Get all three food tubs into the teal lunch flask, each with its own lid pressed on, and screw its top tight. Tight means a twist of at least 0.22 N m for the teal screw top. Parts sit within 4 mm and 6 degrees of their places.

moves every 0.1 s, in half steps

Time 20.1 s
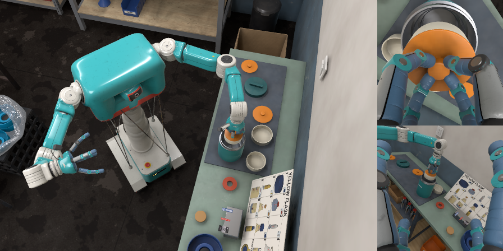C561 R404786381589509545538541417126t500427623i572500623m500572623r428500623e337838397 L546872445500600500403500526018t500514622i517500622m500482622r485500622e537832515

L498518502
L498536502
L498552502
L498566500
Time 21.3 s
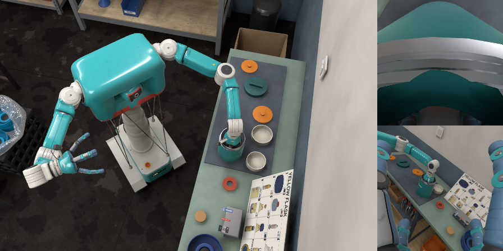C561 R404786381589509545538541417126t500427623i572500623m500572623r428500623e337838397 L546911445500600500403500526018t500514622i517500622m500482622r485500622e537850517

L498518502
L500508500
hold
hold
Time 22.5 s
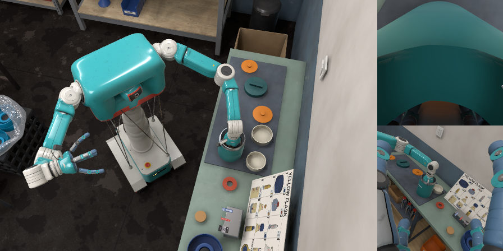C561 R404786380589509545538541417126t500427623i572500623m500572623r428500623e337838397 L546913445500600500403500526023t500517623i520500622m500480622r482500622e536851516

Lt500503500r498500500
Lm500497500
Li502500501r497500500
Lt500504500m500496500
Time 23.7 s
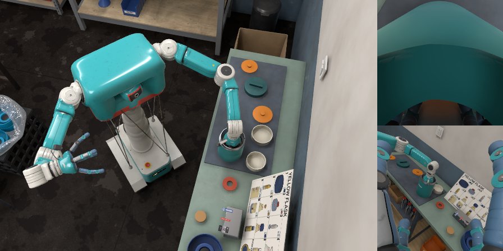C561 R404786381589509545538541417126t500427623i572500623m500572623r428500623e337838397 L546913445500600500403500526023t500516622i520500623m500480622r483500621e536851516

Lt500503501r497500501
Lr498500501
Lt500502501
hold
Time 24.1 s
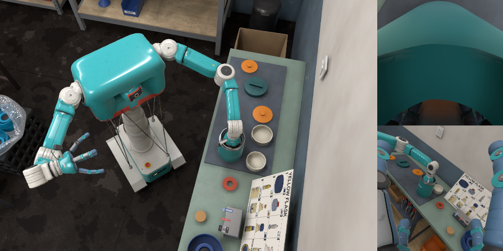C561 R404786381589509545538541417126t500427623i572500623m500572623r428500623e337838397 L546913445500600500403500526023t500517622i520500622m500480622r482500622e536851516

hold
Lt500501500r499500500
Lt500500499i501500500m500499500r499500500
Lt500501500
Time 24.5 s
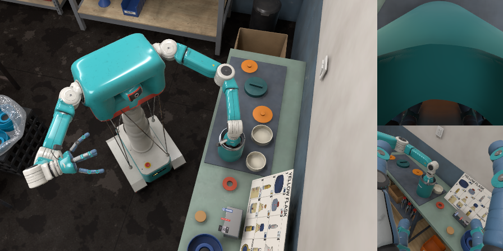C561 R404786381589509545538541417126t500427623i572500623m500572623r428500623e337838397 L546913445500600500403500526023t500517622i520500622m500480622r482500622e536851516

Lt500503500i503500500m500497500r497500500
hold
hold
Lt500504500i504500500m500496500r496500500
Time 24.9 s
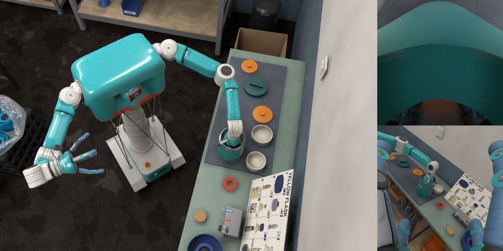C561 R404786381589509545538541417126t500427623i572500623m500572623r428500623e337838397 L546913445500600500403500526023t500517622i520500622m500481622r482500622e536851516

Lt500505501i505500501r495500501
Lm500495501r494500501
Lt500506501i506500501m500494501
Lt500507501i507500501m500493501r493500501
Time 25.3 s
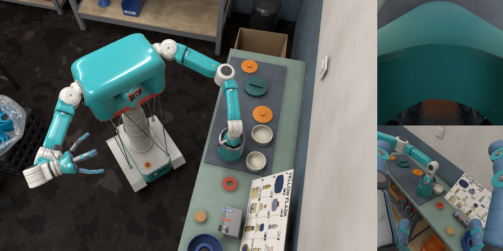C561 R404786381589509545538541417126t500427623i572500623m500572623r428500623e337838397 L546913445500600500403500526023t500517622i520500622m500480622r482500622e536851516

Lm500493500r492500501
Lt500508501i508500501m500492500
Lt500509501r491500502
Li509500501m500490501r490500502
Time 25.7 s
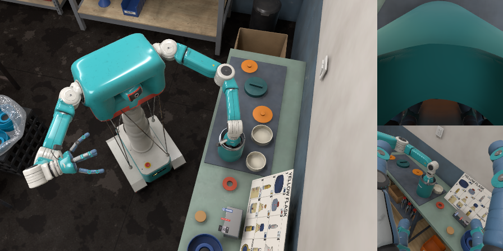C561 R404786381589509545538541417126t500427623i572500623m500572623r428500623e337838397 L546913445500600500403500526022t500517622i520500622m500481622r482500622e536851516

Lt500510501i510500501r489500502
Lt500511501m500489501r489500501
Li511500501m500488501r488500501
Lt500512501i512500501m500487501
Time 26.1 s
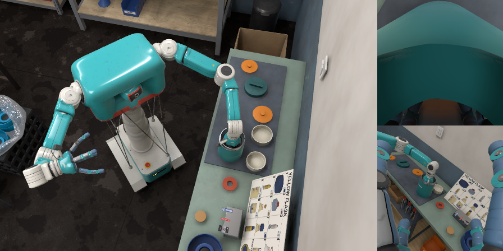C561 R404786381589509545538541417126t500427623i572500623m500572623r428500623e337838397 L546913445500600500403500526022t500517622i520500622m500481622r482500621e536851516

Lt500513501m500486501r487500501
Lt500514502i513500501r486500502
Lt500515502i514500501m500485501r485500502
Lt500516502i515500501m500484501r484500502
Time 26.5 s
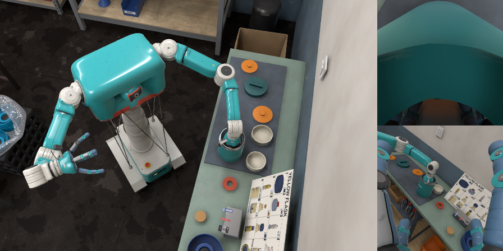C561 R404786381589509545538541417126t500427623i572500623m500572623r428500623e337838397 L546913445500600500403500526022t500517622i519500621m500481622r482500621e536851516

Lt500516502r483500502
Lt500517502i517500502m500482502
Lt500518502m500482502r482500502
Li518500502m500481501r481500502
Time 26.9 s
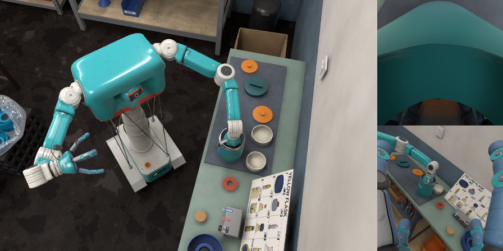C561 R404786381589509545538541417126t500427623i572500623m500572623r428500623e337838397 L546913445500600500403500526023t500517622i520500622m500480622r482500622e536851516

Lt500510502i509500502m500491501r490500502
Lt500504501i503500501m500497501r496500501
Lt500502501i502500501m500498501r498500501
Li501500500
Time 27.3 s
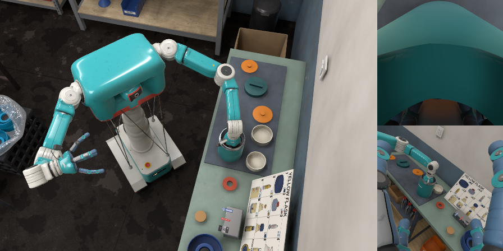C561 R404786381589509545538541417126t500427623i572500623m500572623r428500623e337838397 L546913445500600500403500526024t500517622i520500622m500480623r482500622e536851516

Lt500501500i500500501m500501500r499500500
hold
Lr500500501
L498492502i499500499
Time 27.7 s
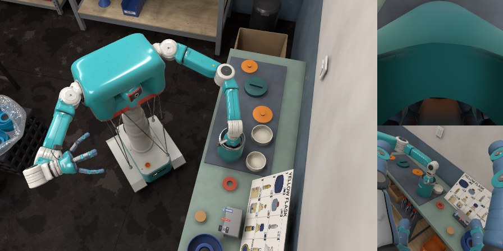C561 R404786381589509545538541417126t500427623i572500623m500572623r428500623e337838397 L546913445500600500403500526023t500518622i520500623m500480623r482500623e536851516

L498470502
L498442500r501500500
L498418500
L500402502t500499500
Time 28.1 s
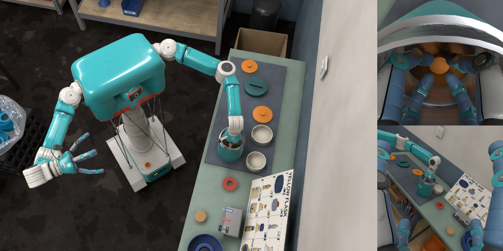C561 R404786381589509545538541417126t500427623i572500623m500572623r428500623e337838397 L546899445500600500403500526024t500518622i520500622m500481623r482500623e537846517

L500394502
L498394502
L498502502t500500501i499500501
L500546502t500501500i500500501m500501500r501500499
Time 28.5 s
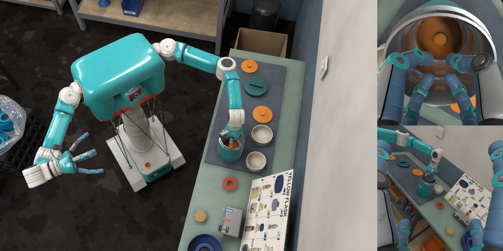C561 R404786381589509545538541417126t500427623i572500623m500572623r428500623e337838397 L546891445500600501403500526023t500518623i519500623m500481623r482500623e538839517

Lt500500499
Lt500499500m500501500
Li500500499m500501500
hold
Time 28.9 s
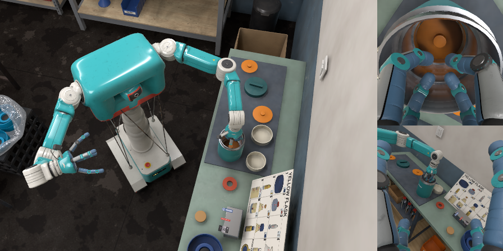C561 R404786381589509545538541417126t500427623i572500623m500572623r428500623e337838397 L546891445500600500403500526021t500517623i519500623m500482623r483500622e538841517

L500480502t500501500i499500500r499500501
L498454500t500501500
L496424503498500498500r499500501
L497406507498500498500
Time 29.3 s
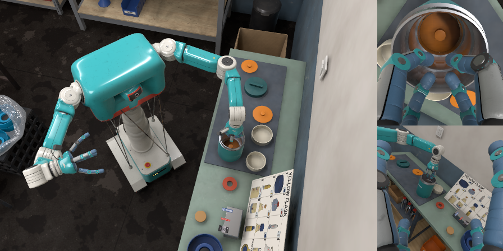C561 R404786381589509545538541417126t500427623i572500623m500572623r428500623e337838397 L546879445501600499403501526022t500518623i519500623m500482623r482500623e538837517

L493408514493500493500
L484422522485500489500
L480438531480500484500
L477452535476500480500
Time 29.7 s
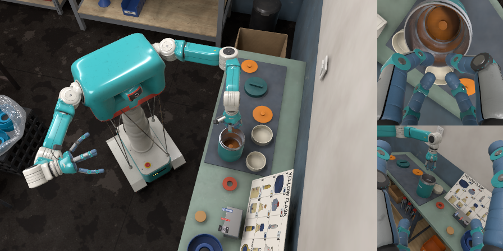C561 R404786381589509545538541417126t500427623i572500623m500572623r428500623e337838397 L543864450511599487404514525022t500518623i519500623m500482623r482500623e540829525

L473462538473500479500
L473464540473500479500
L473462540473500479500
L473462540473500479500
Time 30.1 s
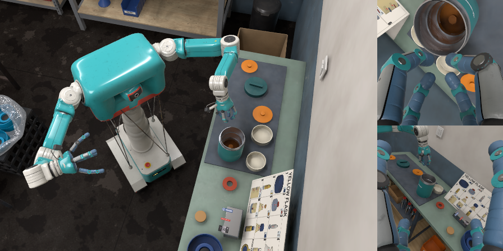C561 R404786381589509545538541417126t500427623i572500623m500572623r428500623e337838397 L538856458527590467408534520022t500518623i519500623m500482623r482500623e543826541

L473462540475500478500
L475464538476500480500
L478468531478500484500
L482476524483500487500
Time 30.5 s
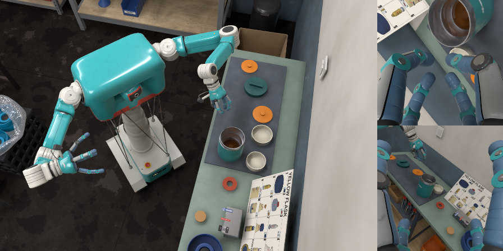C561 R404786381589509545538541417126t500427623i572500623m500572623r428500623e337838397 L533849464539578452414550512022t500518623i519500623m500482623r482500623e542822553

L491486514490500492500
L497492505
hold
hold
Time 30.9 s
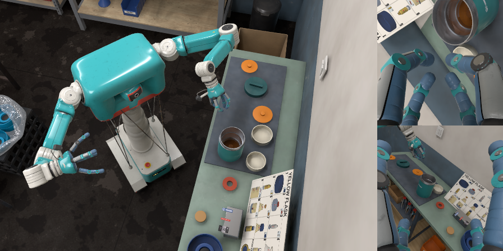C561 R404786381589509545538541417126t500427623i572500623m500572623r428500623e337838397 L532848465541576450416552511022t500518623i519500623m500482623r482500623e542821556

hold
B505500502
B518500507
B532500514
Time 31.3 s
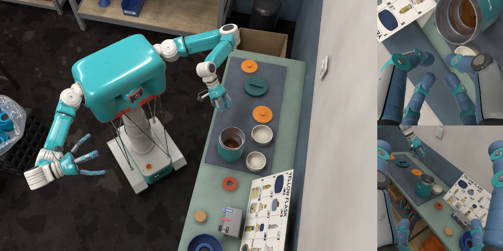C561 R407786377588509546539540417126t500427623i572500623m500572623r428500623e339838393 L535847463542576450416553510022t500518623i519500623m500482623r482500623e544821554

B544501519
B552501523
L500496502 B554501523
B551502518
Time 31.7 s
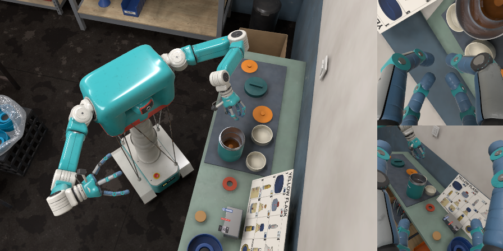C561 R431787357585509552544541420126t500427623i572500623m500572623r428500623e359838371 L552848453545576453415552504022t500518623i519500623m500482623r482500623e553821545

B545503514
B534503506
B518504496
hold
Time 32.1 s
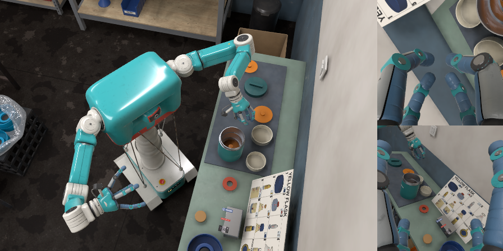C561 R442787348583510555547541422126t500427623i572500623m500572623r428500623e373838357 L560848447546577455415552502022t500518623i519500623m500482623r482500623e559821539

hold
L498498502
hold
hold
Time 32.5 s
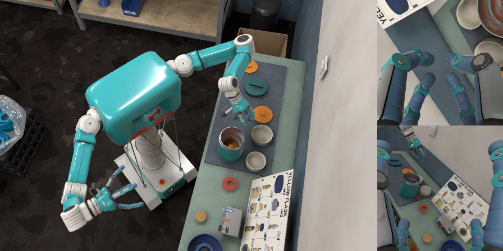C561 R441787348584510554546541421126t500427623i572500623m500572623r428500623e372838357 L560848446546576454415552502022t500518623i519500623m500482623r482500623e560821538

hold
hold
hold
hold
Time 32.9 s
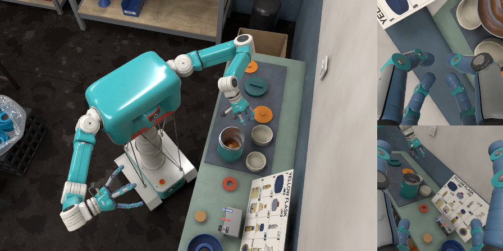C561 R441786349584509554546541421126t500427623i572500623m500572623r428500623e372838357 L560848446546576454415552502022t500518623i519500623m500482623r482500623e560821538

L498498502500498500500t500501500i501500500m500498500r499500500 B500500500
L496498513498492502500t500509500i508500500m500491500r491500500
L497498523495482505500
L495498538493474506500
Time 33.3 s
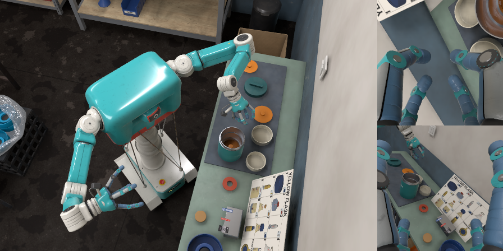C561 R441787348584509554546541421126t500427623i572500623m500572623r428500623e372838357 L560848450548576457414550493037t500526623i525500623m500475623r475500623e560821539

L493498544491468508500
L493500546492466510500
L497502546492466510500
L497502546492466510500
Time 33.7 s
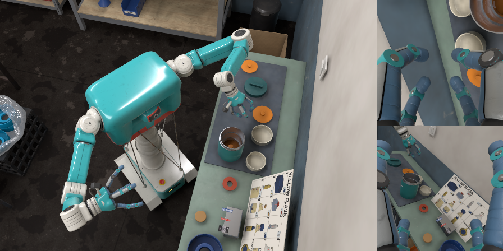C561 R441786349584509554546541421126t500427623i572500623m500572623r428500623e372838357 L559849460553577465416543468040t500527623i526500623m500473623r473500623e557819545

L495502548491464508500
L497504547491464508500
L497504546492466510500
L497504546492466510500
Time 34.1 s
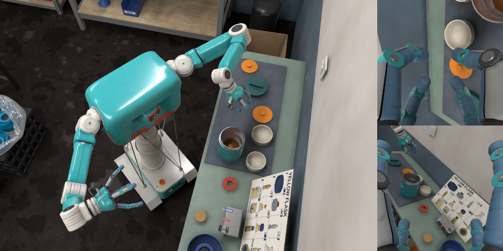C561 R441786349584509554546541421126t500427623i572500623m500572623r428500623e372838357 L558851470555579474425534443040t500527623i526500623m500473623r473500623e555817551

L499506547492466510500
L501506547492466510500
L501506547492466510500
L501508547491466508500
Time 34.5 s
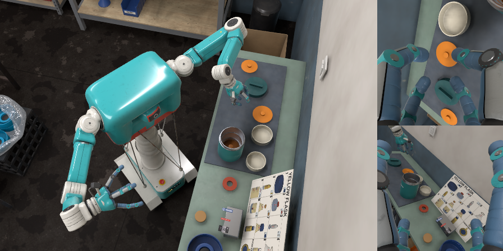C561 R441786349584509554546541421126t500427623i572500623m500572623r428500623e372838357 L559853481555582483440525424040t500527623i526500623m500473623r473500623e550814558

L501508547491466508500
L501508545492466510500
L501508545492466510500
L501510545492466510500
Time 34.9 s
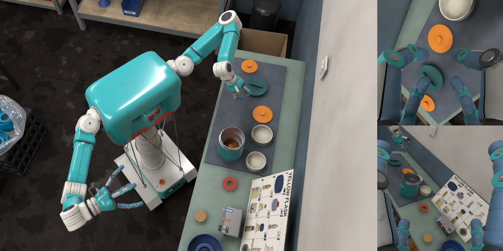C561 R441786349584509554546541421126t500427623i572500623m500572623r428500623e372838357 L559856491553585492461515409040t500527623i526500623m500473623r473500623e543810566

L503510544492466510500e459470529
L503510544492466510500e454466526
L503508544492466510500
L502508542491466508500
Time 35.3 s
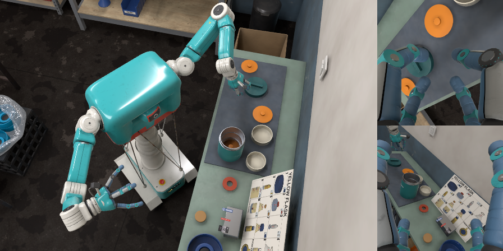C561 R441786349584509554546541421126t500427623i572500623m500572623r428500623e372838357 L560858500547588499485507401040t500527623i526500623m500473623r473500623e534803572

L502510542492464510500
L502512542492466510500
L504512540491466508500
L504510540491466508500
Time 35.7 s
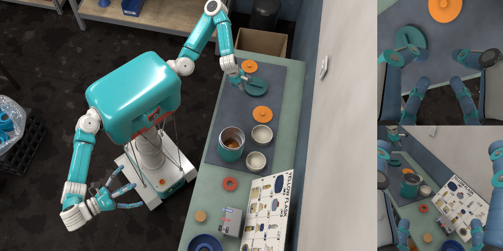C561 R441786349584509554546541421126t500427623i572500623m500572623r428500623e372838357 L561862510541591505512501401040t500527623i526500623m500473623r473500623e526799576

L504512540492466510500
L504512540492466510500
L504512540492466510500
L504512538492466510500
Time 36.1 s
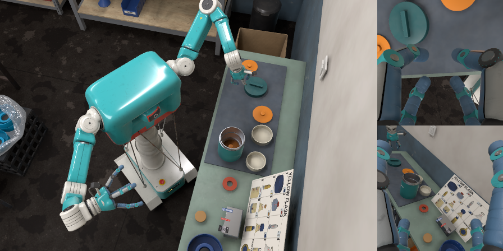C561 R441786349584509554546541421126t500427623i572500623m500572623r428500623e372838357 L562865518532594509537496407040t500527623i526500623m500473623r473500623e519796579

L504512538492466510500
L506512538491466508500
L504512538491466508500
L503512536492466510500
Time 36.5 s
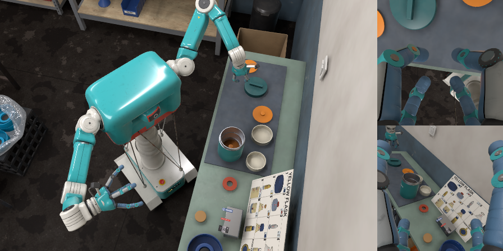C561 R441786349584509554546541421126t500427623i572500623m500572623r428500623e372838357 L562869527523597510560494420040t500527623i526500623m500473623r473500623e514794580

L505512536492466510500
L507512535491466508500
L505514534491466508500
L505514534492466510500e495504505
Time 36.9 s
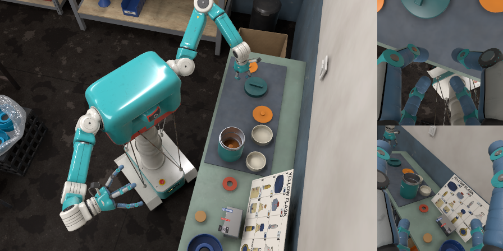C561 R441786349584509554546541421126t500427623i572500623m500572623r428500623e372838357 L563873534513599508579494439040t500527623i526500623m500473623r473500623e511793580

L507512533492464510500e497506505
L507512533492466510500
L507514533491466508500
L506514531491466508500
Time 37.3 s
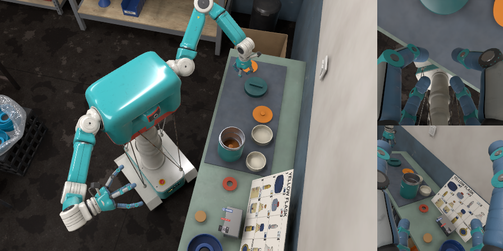C561 R441786349584509554546541421126t500427623i572500623m500572623r428500623e372838357 L565876541505600503593497463040t500527623i526500623m500473623r473500623e510794581

L508512529491468508500
L508512529495476507500
L509514533497484505500
L518524549
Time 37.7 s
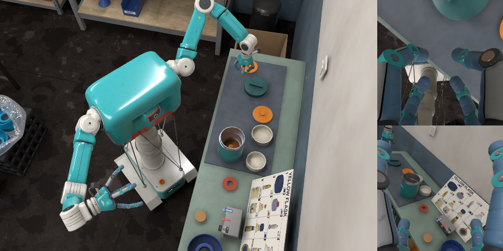C561 R441786349584509554546541421126t500427623i572500623m500572623r428500623e372838357 L567880548500600500598500479040t500527623i526500623m500473623r473500623e511794581

L528534570500498500500
L533542583
L534548587e520524508
L533552585
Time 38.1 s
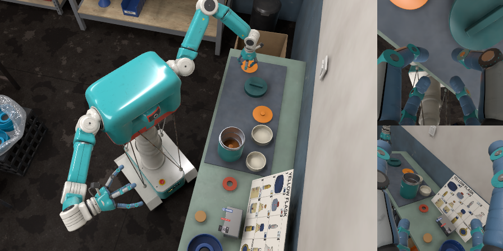C561 R441786349584509554546541421126t500427623i572500623m500572623r428500623e372838357 L574891566499600500598501479040t500527623i526500623m500473623r473500623e514798582

L535556583500500498500
L537560580
L534562577
L530570569
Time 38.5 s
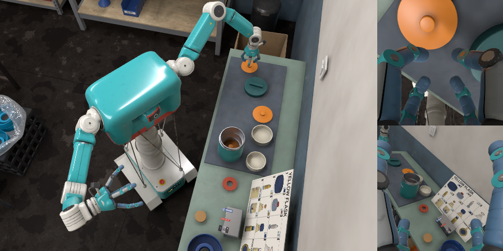C561 R441786349584509554546541421126t500427623i572500623m500572623r428500623e372838357 L582905584500600499598500479040t500527623i526500623m500473623r473500623e524806582

L526574558
L518564537
L510548520
L502524510
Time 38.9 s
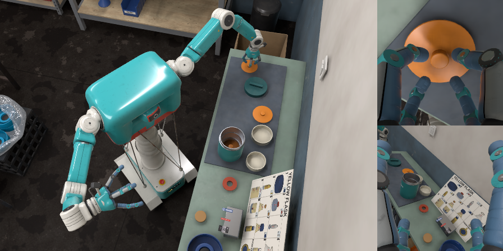C561 R441786349584509554546541421126t500427623i572500623m500572623r428500623e372838357 L586918591500600500598500479040t500527623i526500623m500473623r473500623e535814577

hold
L498498500
hold
L498500500
